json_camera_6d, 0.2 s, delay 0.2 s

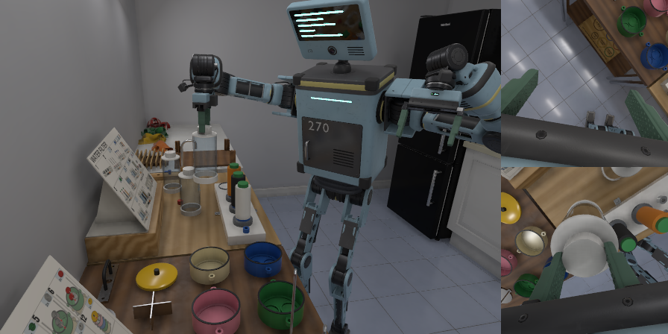R -161 -139 1128, -3 95 32, 16 -32 94, 49. L 450 -78 832, -29 96 -2, -78 -23 58, 110. Base. Camera 654, 1 -94 -33
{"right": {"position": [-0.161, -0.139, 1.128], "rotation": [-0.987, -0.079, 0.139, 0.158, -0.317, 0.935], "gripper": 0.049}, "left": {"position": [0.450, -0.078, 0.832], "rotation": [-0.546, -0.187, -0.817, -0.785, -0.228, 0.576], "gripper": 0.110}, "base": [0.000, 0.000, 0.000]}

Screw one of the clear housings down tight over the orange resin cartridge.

{"right": {"position": [-0.116, -0.193, 1.205], "rotation": [-0.995, 0.013, -0.098, -0.097, -0.328, 0.940], "gripper": 0.037}, "left": {"position": [0.450, -0.078, 0.833], "rotation": [-0.546, -0.186, -0.817, -0.785, -0.227, 0.576], "gripper": 0.110}, "base": [0.000, 0.000, 0.000]}
